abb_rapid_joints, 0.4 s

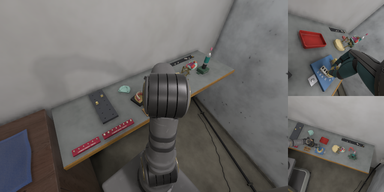R joints 29 7 -14 120 -43 28 68, 343 -328 66, 0 -1 -100, 23 -97 1, 3, tips 13 28 105, 14 50 105, 6 37 53. Torso joints 457. Base. Head -39 48. Camera 1 108 608, 52 -43 -74, -63 -78 0
MoveAbsJ [29.3,7.4,-13.7,119.8,-43.1,27.6,68.4], vmax, fine, tool0;
g_MoveTo 3.1;
Set_thumb [12.6,28.2,104.5];
Set_index [13.7,50.5,105.1];
Set_middle [5.7,37.1,53.5];
Set_torso [456.6];
Set_base [0.0,0.0,0.0];
Set_head [-39.1,47.6];

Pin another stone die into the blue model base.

MoveAbsJ [29.0,9.0,-14.4,120.6,-45.3,25.3,71.1], vmax, fine, tool0;
g_MoveTo 0.0;
Set_thumb [13.5,37.3,101.8];
Set_index [14.8,42.0,102.3];
Set_middle [5.6,37.1,53.4];
Set_base [0.1,0.2,0.0];
